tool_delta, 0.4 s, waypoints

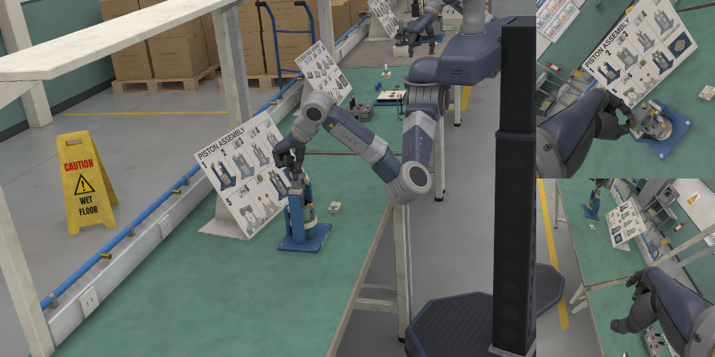R 495 521 2229, 0 100 0, -93 0 -38, 49, tips 15 3 125, 15 90 125, 6 44 74, -10 40 66, -22 39 60. L -11 655 1552, 0 100 0, 76 0 -65, 0, tips 5 -38 125, 25 -55 125, 7 -45 69, -10 -41 62, -22 -41 56. Base. Camera 874, -5 39 92, 99 13 0

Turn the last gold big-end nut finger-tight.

R500501500499499500501t500500500i500500500m500500500r500499499l501500499 L500500501500500498508t507507500i494492500m500500499r500500500l500500500 B500500499
